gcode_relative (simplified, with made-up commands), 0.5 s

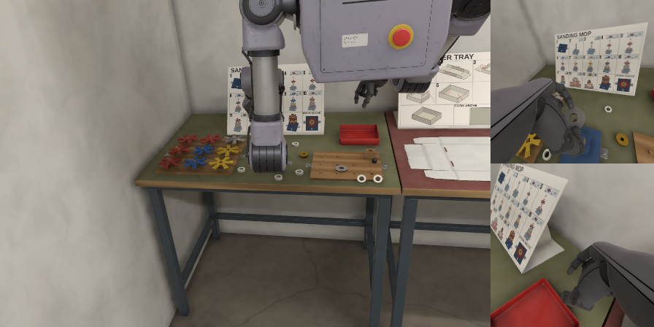R 648 -99 904, -15 33 -93, 94 33 -4, 18, tips 14 24 124, 23 70 125, 5 43 74, -11 40 66, -27 38 59. L 389 262 970, 18 -36 -92, -85 -52 4, 21, tips 16 -21 109, 23 -69 110, 5 -45 62, -12 -43 55, -28 -41 51. Base. Camera -917 151 1494, 87 14 -47, 11 -99 -10

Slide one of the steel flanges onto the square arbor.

T1 G91 G1 X0.0 Y0.0 Z0.0 A0.0 B0.0 C0.0 S17.6
T2 G91 G1 X1.4 Y-0.4 Z-26.7 A0.0 B0.0 C0.0 S5.4
